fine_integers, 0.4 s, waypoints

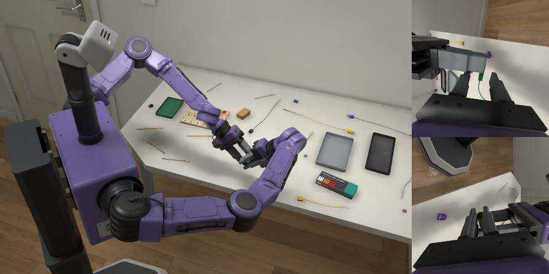R 539 -43 100, -46 54 -71, -46 54 71, 15. L 559 -14 95, 45 -54 -71, -46 54 -70, 44. Base. Camera -45 -885 1078, 35 68 -65, 89 -45 0
53859,-4340,10003,9230,-25128,-10426,1544,55918,-1412,9509,-9227,25280,-10421,4400,0,0,0

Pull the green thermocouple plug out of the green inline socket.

53857,-4337,10004,9229,-25126,-10423,0,55890,-1500,9481,-9229,25276,-10426,208,0,0,0
